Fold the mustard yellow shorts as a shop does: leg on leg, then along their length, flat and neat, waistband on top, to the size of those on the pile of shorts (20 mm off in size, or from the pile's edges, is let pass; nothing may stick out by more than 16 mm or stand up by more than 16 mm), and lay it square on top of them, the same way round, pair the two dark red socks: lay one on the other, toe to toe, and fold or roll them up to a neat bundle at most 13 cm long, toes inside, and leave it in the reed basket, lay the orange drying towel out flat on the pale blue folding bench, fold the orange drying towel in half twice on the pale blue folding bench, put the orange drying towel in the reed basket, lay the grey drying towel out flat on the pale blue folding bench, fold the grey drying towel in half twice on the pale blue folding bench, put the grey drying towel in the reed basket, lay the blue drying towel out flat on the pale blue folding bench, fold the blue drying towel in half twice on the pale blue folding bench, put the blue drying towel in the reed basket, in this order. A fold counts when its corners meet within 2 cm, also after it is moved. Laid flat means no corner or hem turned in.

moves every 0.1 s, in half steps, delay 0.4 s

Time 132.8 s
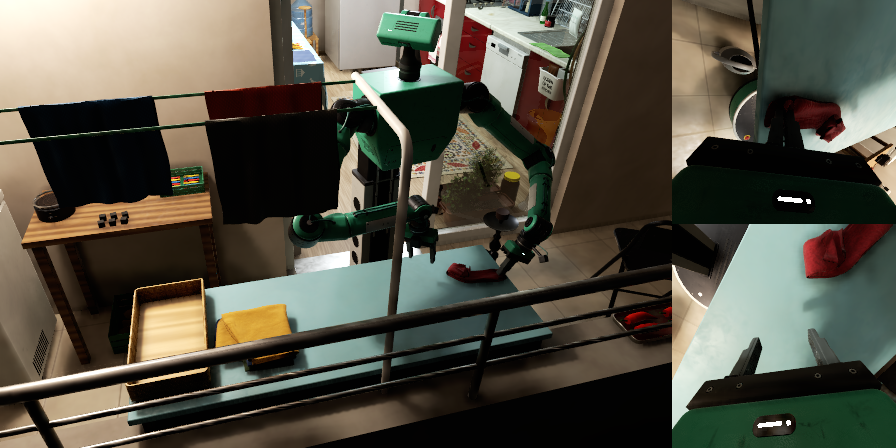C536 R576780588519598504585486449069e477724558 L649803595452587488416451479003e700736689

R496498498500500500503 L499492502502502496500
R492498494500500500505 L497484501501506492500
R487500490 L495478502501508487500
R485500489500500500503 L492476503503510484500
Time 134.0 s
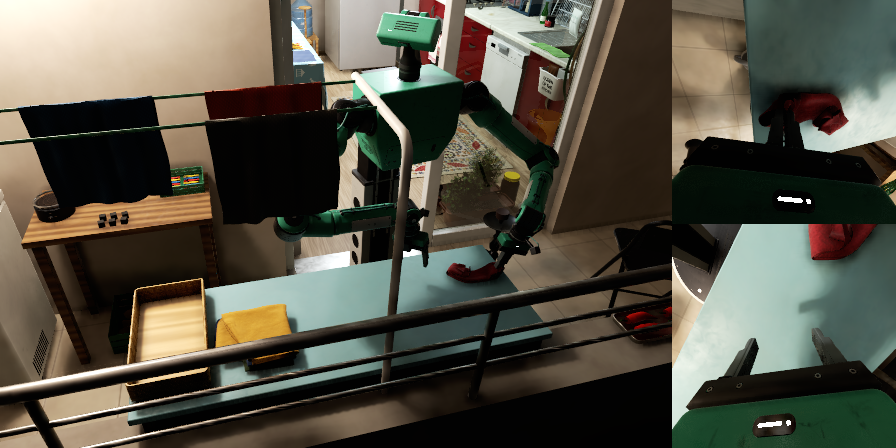C536 R569780582520598505584485448080e466720559 L645795596471596497405471488003e701734681

R487498490 L473486506501508483500
R487498490500500500504 L473486508501508483500
R489498491 L471488507501508483500
R488498492 L472490505500508485500
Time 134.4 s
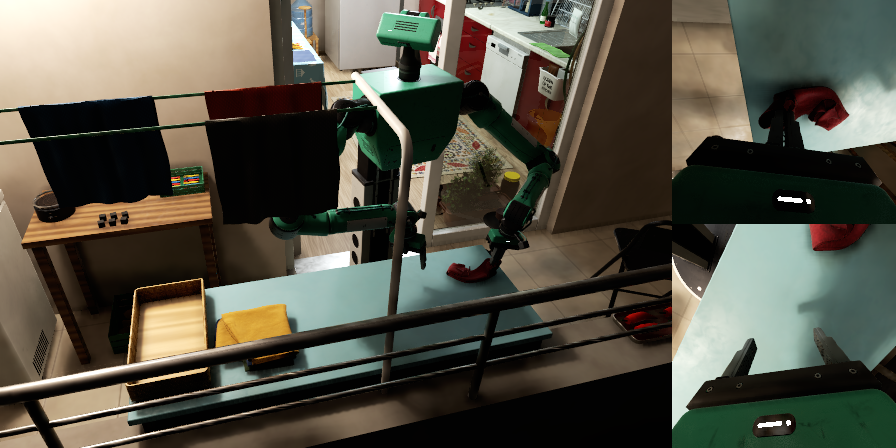C536 R566780580520598505584485448085e464718560 L641791596482598499402482494003e700735677

R492500494 L478494505500506489500
R495498498 L487496505501504494500
R497498501 L497498503500502496500
L498498504
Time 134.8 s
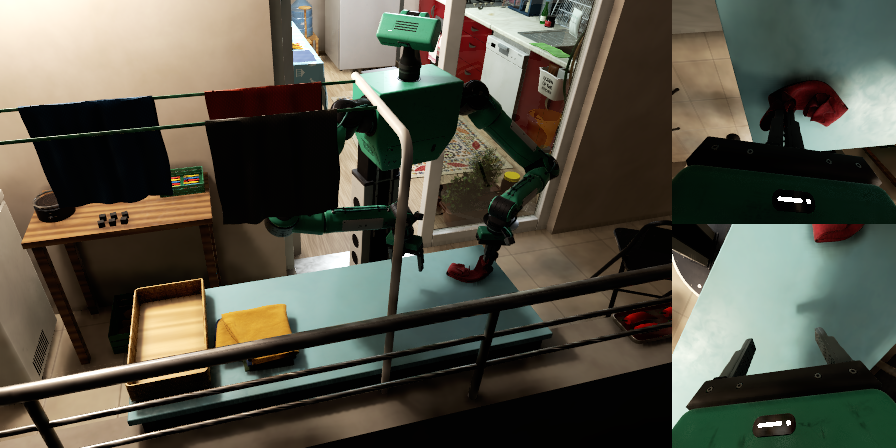C536 R563780577520598505584486448089e460716561 L634788598497600500400497501003e696738668

hold
hold
hold
hold
